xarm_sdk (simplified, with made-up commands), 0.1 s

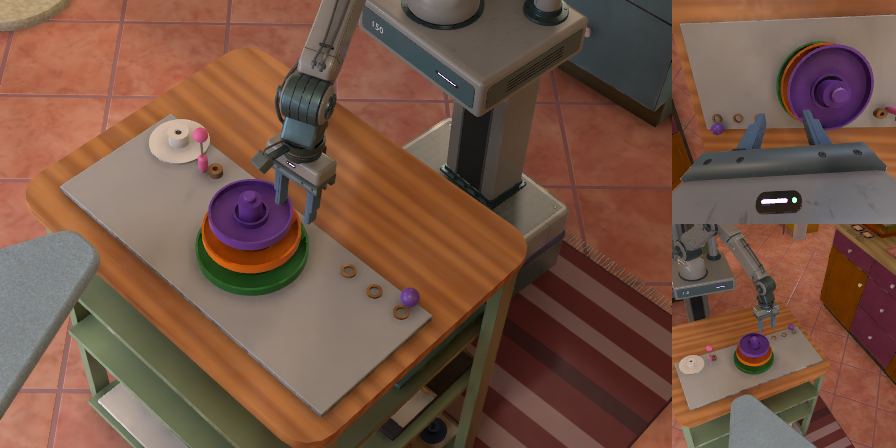R 649 224 172, 13 3 -99, 16 -99 -1, 53. Camera 1398 1140 1577, -43 -47 -77, -76 65 3
arm.set_servo_cartesian([648.7, 223.5, 171.9, -179.3, -7.5, 9.0])
arm.set_gripper_position(407)

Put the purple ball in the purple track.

arm.set_servo_cartesian([620.8, 273.2, 149.1, -179.7, -5.5, 12.3])
